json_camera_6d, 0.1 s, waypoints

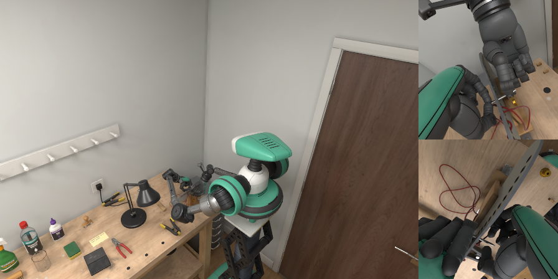R -129 373 1786, -78 57 -27, 23 66 72, 7, tips 17 31 107, 18 63 108, 6 44 74, -10 40 66, -21 39 59. L -150 354 1816, 15 88 46, -69 42 -58, 0, tips 17 -39 107, 19 -51 109, 6 -45 63, -10 -43 56, -22 -42 51. Base. Camera 1406, 3 -85 -52
{"right": {"position": [-0.129, 0.373, 1.786], "rotation": [-0.585, -0.494, 0.643, 0.234, 0.656, 0.718], "gripper": 0.007, "thumb": [0.017, 0.031, 0.107], "index": [0.018, 0.063, 0.108], "middle": [0.006, 0.044, 0.074], "ring": [-0.010, 0.040, 0.066], "little": [-0.021, 0.039, 0.059]}, "left": {"position": [-0.150, 0.354, 1.816], "rotation": [0.704, 0.231, -0.671, -0.694, 0.423, -0.583], "gripper": 0.000, "thumb": [0.017, -0.039, 0.107], "index": [0.019, -0.051, 0.109], "middle": [0.006, -0.045, 0.063], "ring": [-0.010, -0.043, 0.056], "little": [-0.022, -0.042, 0.051]}, "base": [0.000, 0.000, 0.000]}

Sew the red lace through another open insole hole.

{"right": {"position": [-0.129, 0.373, 1.785], "rotation": [-0.591, -0.487, 0.643, 0.235, 0.659, 0.715], "gripper": 0.000, "thumb": [0.017, 0.036, 0.107], "index": [0.018, 0.058, 0.108], "middle": [0.006, 0.043, 0.073], "ring": [-0.010, 0.041, 0.066], "little": [-0.021, 0.039, 0.060]}, "left": {"position": [-0.149, 0.353, 1.816], "rotation": [0.704, 0.230, -0.672, -0.694, 0.423, -0.582], "gripper": 0.000, "thumb": [0.022, -0.056, 0.096], "index": [0.024, -0.035, 0.096], "middle": [0.006, -0.044, 0.063], "ring": [-0.010, -0.043, 0.056], "little": [-0.022, -0.042, 0.051]}, "base": [0.000, 0.000, 0.000]}
